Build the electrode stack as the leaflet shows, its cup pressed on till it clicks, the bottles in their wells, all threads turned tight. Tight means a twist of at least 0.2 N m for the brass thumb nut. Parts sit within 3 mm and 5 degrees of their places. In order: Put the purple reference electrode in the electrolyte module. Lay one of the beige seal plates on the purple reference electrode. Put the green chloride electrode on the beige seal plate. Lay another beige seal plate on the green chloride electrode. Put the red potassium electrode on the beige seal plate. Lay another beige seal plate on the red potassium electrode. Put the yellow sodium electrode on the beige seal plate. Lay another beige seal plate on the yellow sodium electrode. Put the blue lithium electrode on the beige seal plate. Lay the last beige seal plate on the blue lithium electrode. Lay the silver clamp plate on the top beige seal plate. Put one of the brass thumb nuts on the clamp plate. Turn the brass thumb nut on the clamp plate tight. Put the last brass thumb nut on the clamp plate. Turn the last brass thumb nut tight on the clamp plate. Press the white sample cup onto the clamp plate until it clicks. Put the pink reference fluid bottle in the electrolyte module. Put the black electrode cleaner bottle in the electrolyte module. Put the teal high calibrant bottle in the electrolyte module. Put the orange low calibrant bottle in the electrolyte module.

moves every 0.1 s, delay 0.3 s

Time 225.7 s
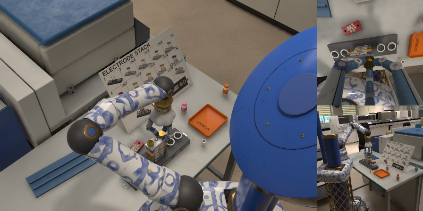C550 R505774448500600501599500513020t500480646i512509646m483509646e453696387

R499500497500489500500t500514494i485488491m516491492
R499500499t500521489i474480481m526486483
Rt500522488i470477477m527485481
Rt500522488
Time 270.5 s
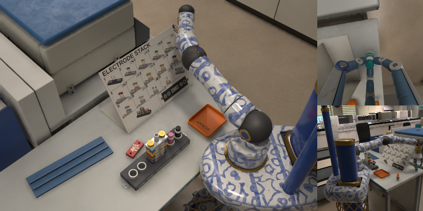C550 R531797579500600500599500513018t500482647i514508647m485508647e535727498

Rt500510495i488493493m512493493
Rt500509496
hold
hold
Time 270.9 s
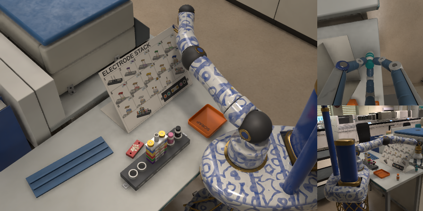C550 R531797579500600500599500513016t500483647i513508647m486508647e535727498

R506488500
R514476501500499500500e503490500
R527468499500497500500
R536466495500495500500
R537464484500494500500
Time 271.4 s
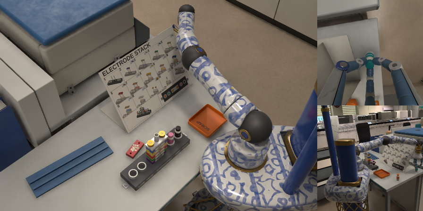C550 R531795579500600500599500513016t500483646i513507646m487508647e535726498

R531464473499494500500
R515469461499494499500e481469469
R500474453499494499500e474472460
R486479449499494499500
